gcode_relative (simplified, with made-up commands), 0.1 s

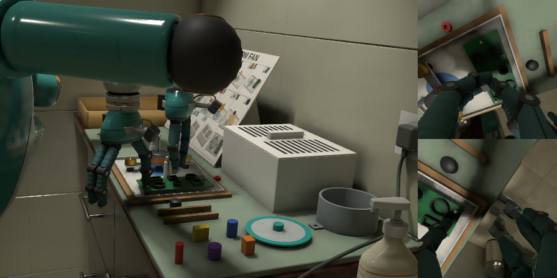R 293 -129 44, 1 1 -100, -81 -58 -2, 110, tips 0 -65 146, 12 63 147, -12 63 147. L 410 -77 74, -1 1 -100, -45 -89 0, 0, tips 0 9 145, 12 0 143, -12 -12 148. Base. Camera 128 -963 362, 36 90 -25, 93 -35 6

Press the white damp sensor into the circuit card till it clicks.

T1 G91 G1 X0.0 Y0.0 Z0.0 A0.0 B0.0 C0.0 S109.3
T2 G91 G1 X-0.2 Y-0.5 Z-0.5 A1.3 B0.2 C-1.6 S0.0
